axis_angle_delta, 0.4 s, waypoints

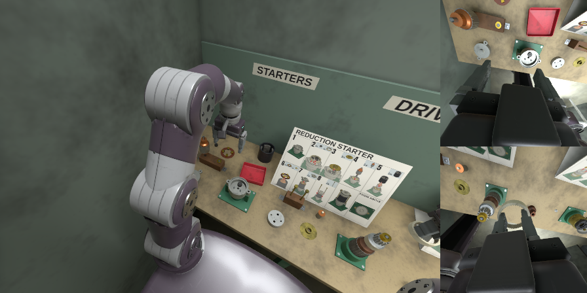R 429 -410 246, 1 0 -100, 41 -91 0, 33. L 428 231 281, 0 0 -100, 0 -100 0, 94. Base. Camera 11 36 794, 57 32 -75, 48 -88 0

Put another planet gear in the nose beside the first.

right position: -0.1 0.1 0.0; rotation: -0.94 -0.33 -0.03 0.3; gripper: 7.3
left position: -0.1 0.0 0.0; rotation: -0.97 -0.24 0.00 0.1
base: 0.0 1.6 0.0
